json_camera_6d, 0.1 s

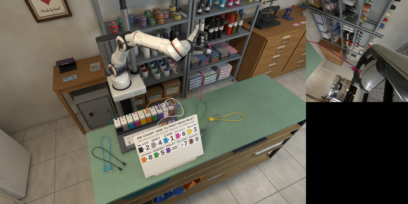R 328 -303 962, 96 6 28, -16 -71 69, 0, tips 25 53 154, 26 79 156, 9 64 89, -14 61 79, -31 59 72. Base. Camera 1960, -7 -68 -73
{"arm": {"position": [0.328, -0.303, 0.962], "rotation": [-0.242, 0.706, 0.666, -0.159, -0.706, 0.690], "gripper": 0.000, "thumb": [0.025, 0.053, 0.154], "index": [0.026, 0.079, 0.156], "middle": [0.009, 0.064, 0.089], "ring": [-0.014, 0.061, 0.079], "little": [-0.031, 0.059, 0.072]}, "base": [0.000, 0.000, 0.000]}

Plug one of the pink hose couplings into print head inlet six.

{"arm": {"position": [0.328, -0.303, 0.962], "rotation": [-0.242, 0.706, 0.666, -0.159, -0.706, 0.690], "gripper": 0.000, "thumb": [0.030, 0.076, 0.141], "index": [0.030, 0.058, 0.144], "middle": [0.009, 0.064, 0.089], "ring": [-0.015, 0.061, 0.080], "little": [-0.030, 0.059, 0.073]}, "base": [0.000, 0.000, 0.000]}
